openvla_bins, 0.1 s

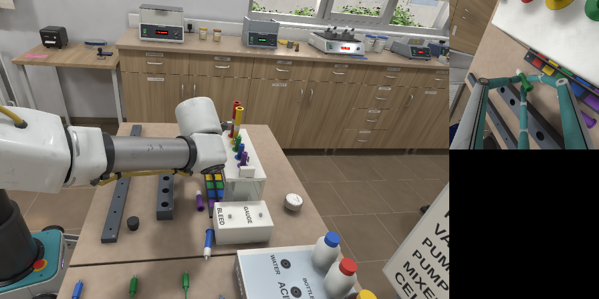R -95 39 777, -15 32 93, 10 95 -31, 14, tips 0 -13 199, 12 6 199, -12 6 198. Base. Camera 526, 10 -83 -55

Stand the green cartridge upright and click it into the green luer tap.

127 128 128 127 128 131 1 128 128 128 129 128 128 127 128 129 128 128 128
